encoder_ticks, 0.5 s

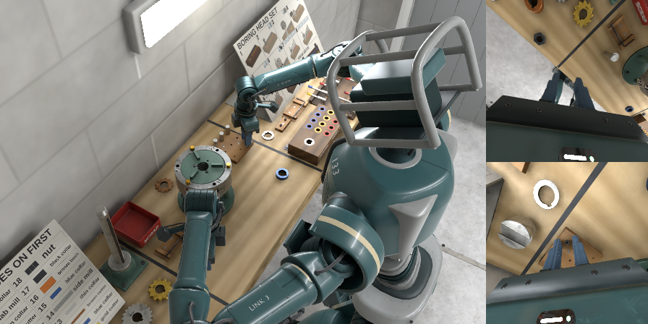R joints 75 41 -94 82 -99 75 -7, 515 -234 30, 0 0 -100, -77 64 0, 21. L joints 118 73 -115 136 -83 86 92, 313 270 199, 0 0 -100, 52 -85 0, 30. Torso joints 389. Base. Camera -70 725 1219, 35 -55 -76, -85 -53 0
2904,2512,978,2980,918,2899,1964,21,3392,2881,739,3593,1101,3023,3097,30,389,0,0,2048

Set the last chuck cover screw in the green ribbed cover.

2904,2511,978,2978,918,2899,1963,0,3392,2881,739,3593,1101,3023,3097,30,389,0,0,2048
